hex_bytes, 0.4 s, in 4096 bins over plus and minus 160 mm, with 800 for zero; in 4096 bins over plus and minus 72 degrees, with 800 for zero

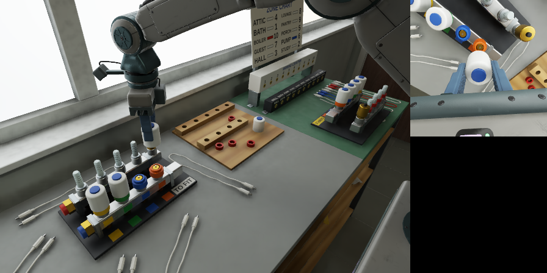R -133 351 521, 0 100 0, -2 0 100, 40. Base. Camera 571, 0 58 82, 100 0 0

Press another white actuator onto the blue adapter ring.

9A267E96280080077DFF8800800800
